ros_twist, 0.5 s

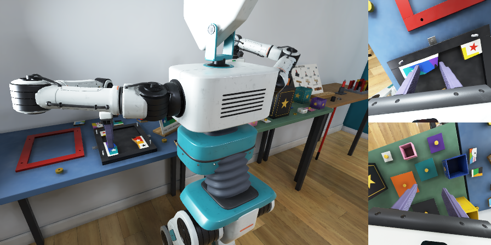R 450 -400 1029, 0 0 -100, 43 90 0, 74. L 382 332 856, 0 0 -100, 98 -20 0, 59. Base. Camera -468 424 1323, 79 -44 -42, -48 -88 3

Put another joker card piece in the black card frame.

right_twist: {linear: {x: 0.000, y: 0.000, z: 0.000}, angular: {x: 0.00, y: 0.00, z: 0.00}}
right_gripper: {position: 0.074}
left_twist: {linear: {x: 0.149, y: -0.052, z: 0.047}, angular: {x: 0.00, y: 0.00, z: 0.03}}
left_gripper: {position: 0.083}
cmd_vel: {linear: {x: 0.000, y: 0.000}, angular: {z: 0.000}}
